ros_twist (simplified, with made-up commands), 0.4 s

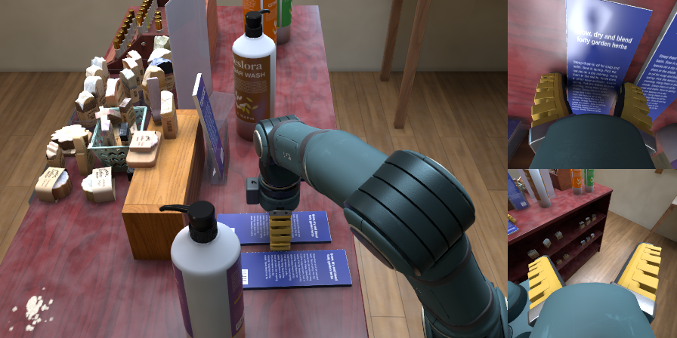R 384 -93 244, 59 73 -35, 81 -56 19, 87. L 205 490 9, 0 0 -100, -97 -24 0, 69. Camera -420 376 700, 73 18 -66, 23 -97 -2

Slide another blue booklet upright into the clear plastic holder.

right_twist: {linear: {x: 0.000, y: 0.000, z: 0.000}, angular: {x: 0.00, y: 0.00, z: 0.00}}
right_gripper: {position: 0.087}
left_twist: {linear: {x: 0.000, y: -0.001, z: 0.000}, angular: {x: 0.00, y: 0.00, z: 0.00}}
left_gripper: {position: 0.056}
